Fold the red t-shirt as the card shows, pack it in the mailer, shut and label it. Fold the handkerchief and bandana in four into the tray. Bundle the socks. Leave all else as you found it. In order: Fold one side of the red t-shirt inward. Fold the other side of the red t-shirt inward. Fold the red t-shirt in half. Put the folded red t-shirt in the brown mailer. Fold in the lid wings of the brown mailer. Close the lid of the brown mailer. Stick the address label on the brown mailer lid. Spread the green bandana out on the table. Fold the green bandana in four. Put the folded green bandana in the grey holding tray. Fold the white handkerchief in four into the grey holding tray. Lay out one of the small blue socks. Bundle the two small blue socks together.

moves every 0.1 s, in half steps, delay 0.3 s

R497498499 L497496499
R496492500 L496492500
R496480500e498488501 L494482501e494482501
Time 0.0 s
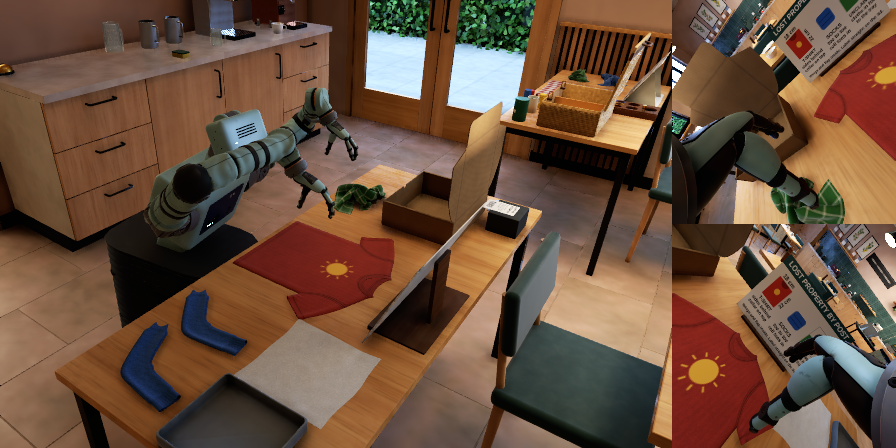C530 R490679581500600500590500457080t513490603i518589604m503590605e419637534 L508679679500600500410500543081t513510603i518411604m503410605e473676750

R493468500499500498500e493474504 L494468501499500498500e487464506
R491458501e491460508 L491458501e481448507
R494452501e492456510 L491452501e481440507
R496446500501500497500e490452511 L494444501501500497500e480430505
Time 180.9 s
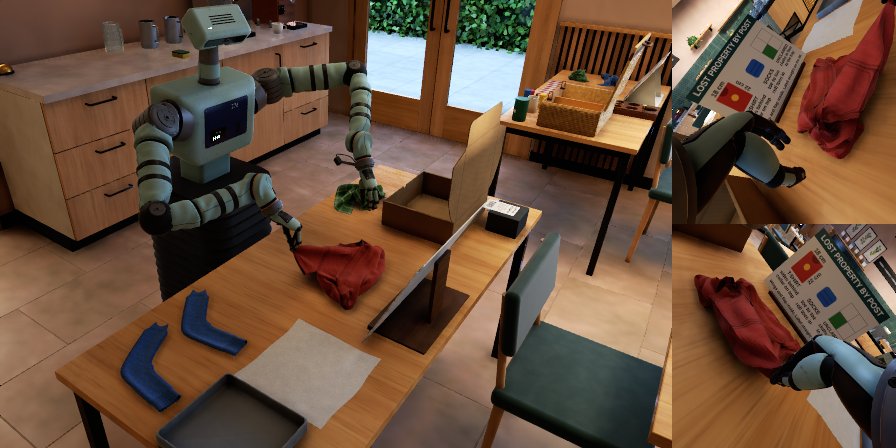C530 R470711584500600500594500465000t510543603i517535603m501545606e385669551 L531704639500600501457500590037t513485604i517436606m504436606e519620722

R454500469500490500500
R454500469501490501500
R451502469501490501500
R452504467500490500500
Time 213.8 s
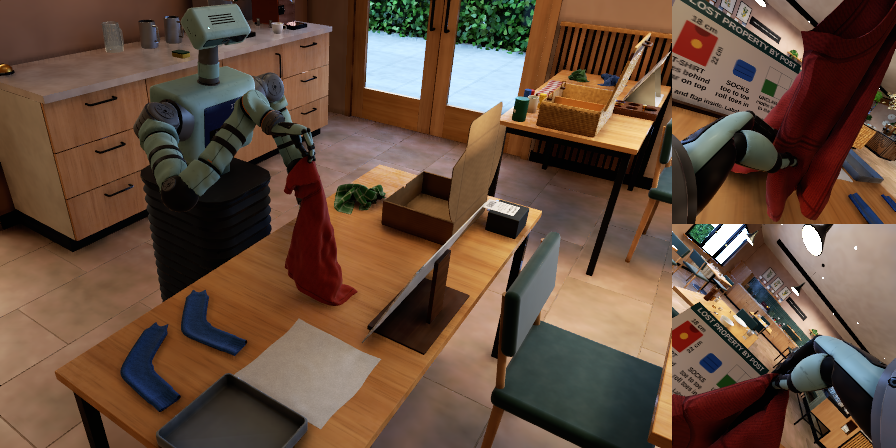C530 R487634566543585470570447452000t511535605i518543606m502544605e406652550 L486709577453524415413503549000t511467605i518459605m504461606e472701698

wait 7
L506492510501500499500
L513488521503498497500
L521486530504498496500
R500496503 L529482536506498495500
L536476540507496493500e535488533
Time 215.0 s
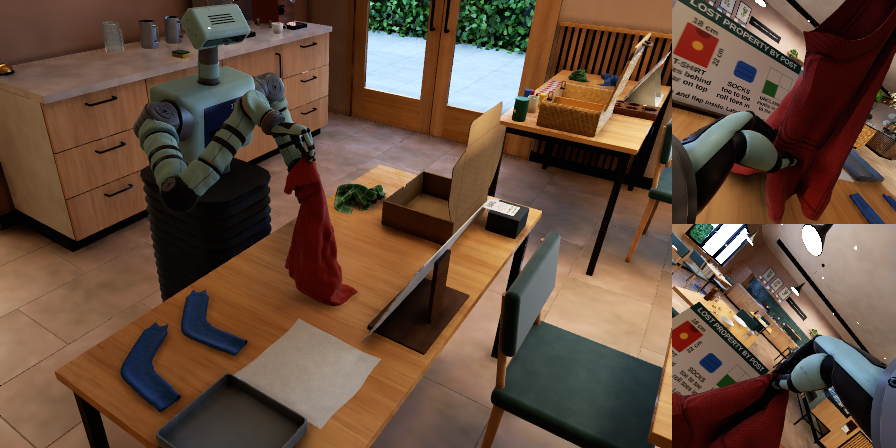C530 R487634566543585470570447452000t511535605i518543606m502544605e406652550 L488708580454526415412503548000t511467605i518459605m504461606e473701700

R503496503 L539474543509496492500e538486536
R503494500 L539472541509496492500t506463478
R503494500 L539470538509496492500
R503494500 L538466536509496492500
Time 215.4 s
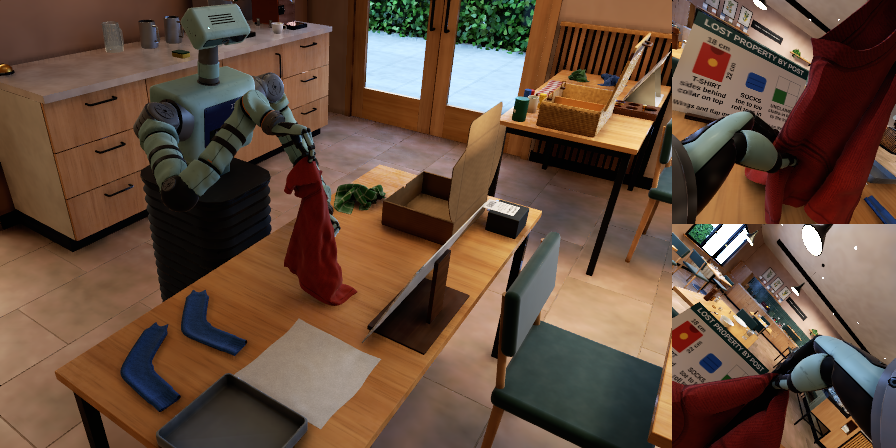C530 R487634566543585470570447452000t511535605i518543606m502544605e407652550 L496704587458533416411504546000t511467605i518459605m504461606e479699707

R501494499 L538466533510496491500
R503492497 L538464531510496491500
R507492496 L537460529510496491500
R509492495 L538458528510496491500
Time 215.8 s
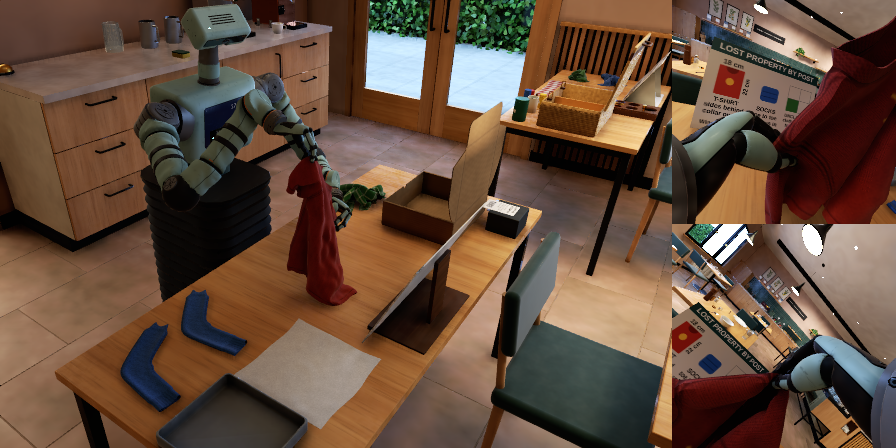C530 R488633566543585470570448452000t511535605i518543606m502544605e407651550 L505698595463542417410507544000t511467605i518459605m504461606e486696713

R510490494 L542456527511496488500
R512490492 L541456525511496488500
R513492491 L540454524511496488500
R513490491 L540452521512494487500
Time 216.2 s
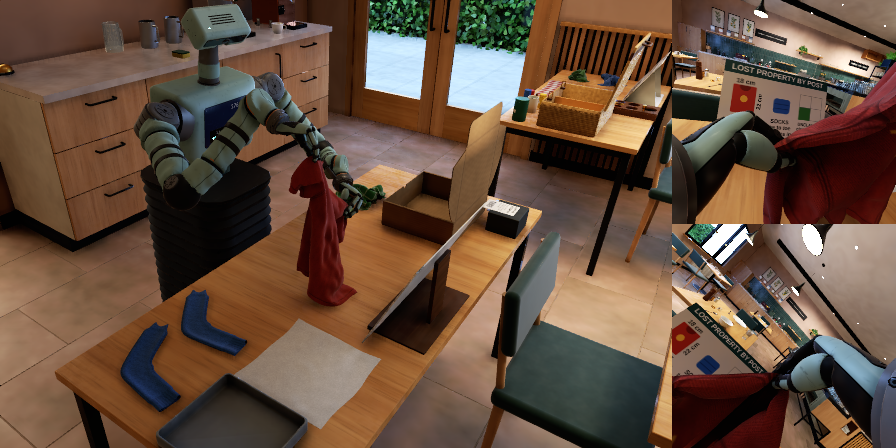C530 R491632564543585470570448452000t511535605i518543606m502544605e408650550 L514690602469552420410511542000t511466605i518459605m504460606e494689717

R515490490 L540450518512494487500e540456502
R515490490 L539448516512496487500
R516490491 L537448515512496487500
R515490490 L536448511514494485500
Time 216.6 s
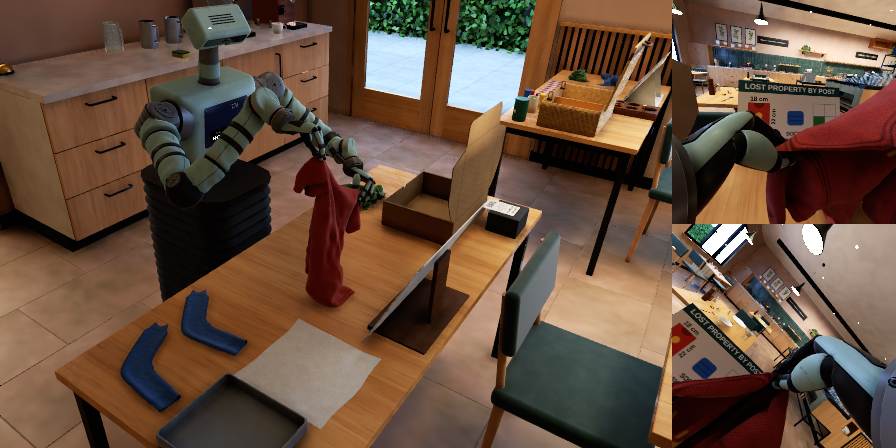C530 R494631561543585470570448452000t511535605i518543606m502544605e410649550 L524680606478561424409516539000t511466605i518459605m504460606e502681719

R515490490 L534448508514494485500
R515490490 L531448507512496484500
R515492490 L529448506514496482500
R516492488 L528446504514494482500
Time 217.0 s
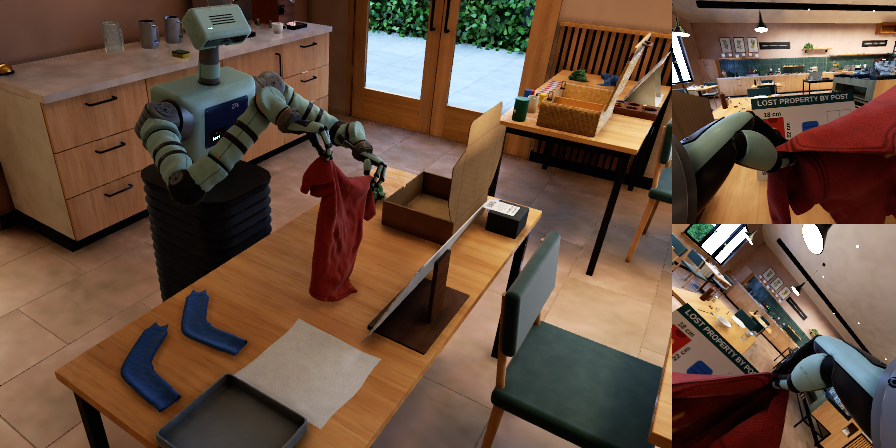C530 R498629559543585470570448452000t511535605i518543606m502544605e411647551 L533670609488570430410522538000t511466605i518459605m504460606e509671718

R516492488 L528446504515494481500
R516492488497500497500 L527444503514496480500
R516490488 L527444500514496480500
R516490488 L527442500514496477500
